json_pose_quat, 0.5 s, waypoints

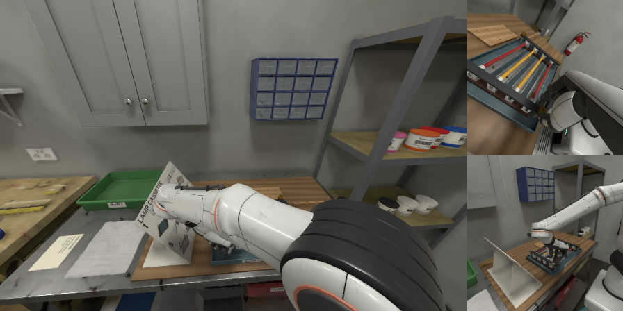R 402 164 104, 1 0 -100, 1 -100 0, 12, tips 17 49 176, 34 81 177, 10 85 177, -14 57 89, -30 56 80. Base. Head -5 28. Camera 32 150 680, 88 -7 -46, -8 -100 0
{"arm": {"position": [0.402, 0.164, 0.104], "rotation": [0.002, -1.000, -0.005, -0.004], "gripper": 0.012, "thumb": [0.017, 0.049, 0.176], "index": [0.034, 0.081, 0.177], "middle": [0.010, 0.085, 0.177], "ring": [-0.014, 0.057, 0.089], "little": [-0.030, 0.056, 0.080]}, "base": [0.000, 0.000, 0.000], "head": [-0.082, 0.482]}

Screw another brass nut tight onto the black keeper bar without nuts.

{"arm": {"position": [0.401, 0.164, 0.104], "rotation": [0.000, -0.987, 0.159, -0.001], "gripper": 0.000, "thumb": [0.028, 0.087, 0.161], "index": [0.030, 0.064, 0.171], "middle": [0.008, 0.066, 0.169], "ring": [-0.014, 0.058, 0.082], "little": [-0.030, 0.057, 0.075]}, "base": [0.000, 0.000, 0.001]}
